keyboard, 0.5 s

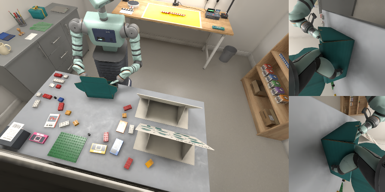R -406 918 681, -12 75 -66, 99 7 -10, 5, tips 10 29 104, 17 47 104, 3 47 104. L -200 911 666, -3 74 -68, 100 0 -5, 14, tips 12 -30 103, 18 -58 105, 3 -56 105. Base. Camera 1741, 6 82 57, 100 -7 0

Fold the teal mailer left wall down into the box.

R> x5 L> x14 thumb 1 -5 -4 index 0 3 -1 middle 1 3 -1
